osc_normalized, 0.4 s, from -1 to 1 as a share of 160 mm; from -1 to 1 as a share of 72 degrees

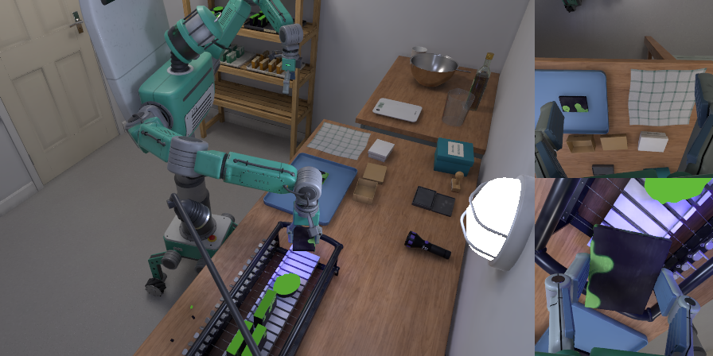R 633 -500 1030, 0 0 -100, -98 -20 0, 64. L 433 191 1175, 0 0 -100, 0 100 0, 116. Base. Camera 734 -1293 1925, -20 74 -64, 97 25 -1

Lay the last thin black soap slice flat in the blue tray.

[-0.069, 0.490, 0.073, 0.000, 0.000, -0.074, 0.01, 0.000, 0.000, 0.000, 0.000, 0.000, 0.000, -1.00, 0.000, 0.000, 0.000]
